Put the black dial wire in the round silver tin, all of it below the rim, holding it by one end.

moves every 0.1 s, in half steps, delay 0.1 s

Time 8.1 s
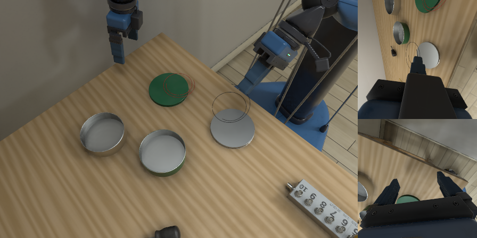C561 R459640386486599492525511596094e535595429 L533629340441569459557572539000e644594343

hold
hold
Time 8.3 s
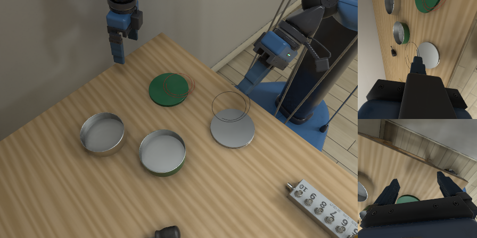C561 R459640386486599492525511596094e535595429 L533629340441569459557572539000e644594343

hold
hold
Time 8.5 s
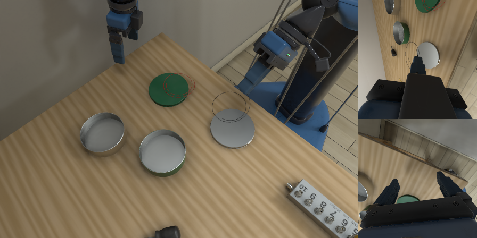C561 R459640386486599492525511596094e535595429 L533629340441569459557572539000e644594343

L486496497499502502500
L470492494498506504500
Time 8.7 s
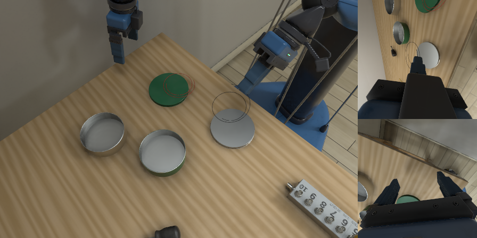C561 R459640386486599492525511596094e535595429 L533629340441569459557572539000e644594343

L451490491498512504500
L434488489498516504500
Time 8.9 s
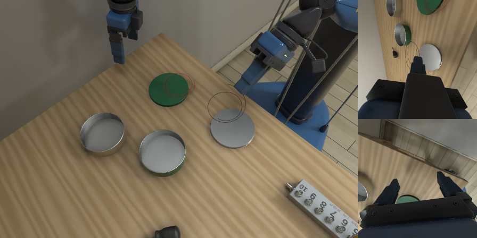C561 R459640386486599492525511596094e535595429 L530629340439568460557573538000e643595344

L419486487498516504500
L411486485498518504500
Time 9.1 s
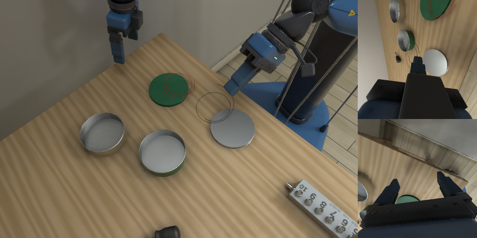C561 R459640386486599492525511596094e535595429 L522627338436567463558574534000e638596347

L406490482498520504500
L406492482499520502500
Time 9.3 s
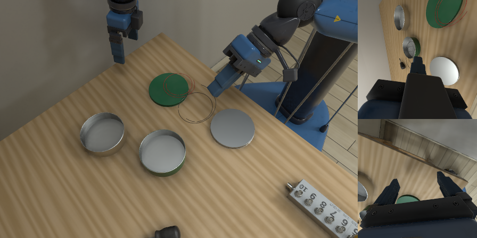C561 R459640386486599492525511596094e535595429 L512626337433566467560575529000e631598350

L408494483500518500500
L409498486501518498500
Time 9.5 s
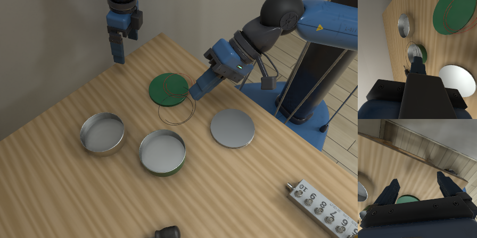C561 R459640386486599492525511596094e535595429 L501625335430566472561575524000e622599351

L407500485501518498500
L408502483502518496500
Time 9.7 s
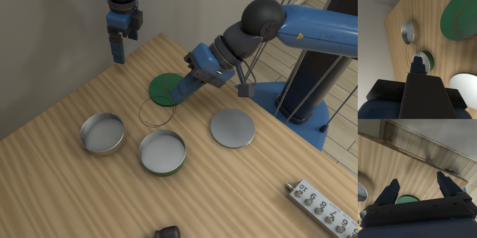C561 R459640386486599492525511596094e535595429 L491625333429566477563575520000e612599351

L410504484501518494500
L411506485501518494500
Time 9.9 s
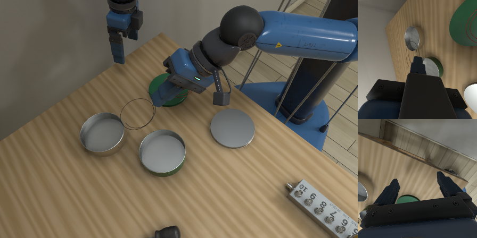C561 R459640386486599492525511596094e535595429 L481625331428567482565574516000e601598349

L421508488501516494500
L432506488501512494500
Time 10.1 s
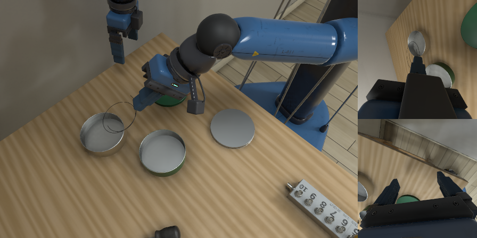C561 R459640386486599492525511596094e535595429 L470626329429569488568572512000e591596347

L448506492503508495500
L467504495502506496500
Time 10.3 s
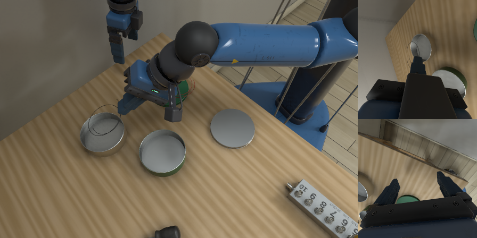C561 R458641386486599492525511596094e535595429 L462627328430571491570571508000e582593346

L486502497
L497500501500502500500
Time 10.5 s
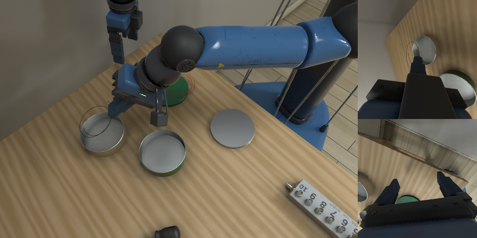C561 R458641386486599492525511596094e535595429 L458628327431572494571570507000e578591344

hold
hold
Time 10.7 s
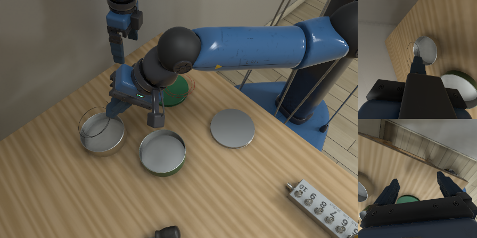C561 R459641386486599492525511596094e535595429 L458628327431572494572569507000e577591344

hold
hold
L503518499502500483500
